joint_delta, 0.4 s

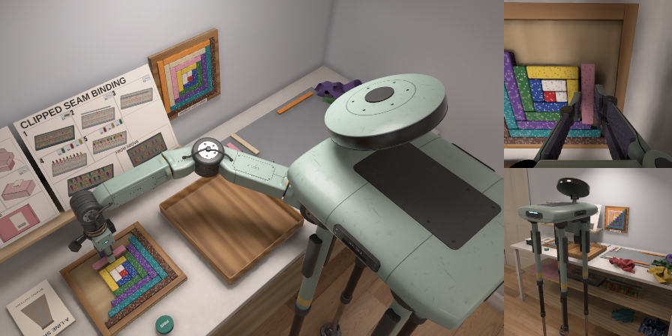R joints -29 101 -99 60 -76 88 -7, 562 562 53, 0 0 -100, 100 9 0, 21. Torso joints 602. Base. Camera -230 635 1203, 52 -42 -74, -61 -79 2

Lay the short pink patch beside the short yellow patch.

R512497498526497490513490
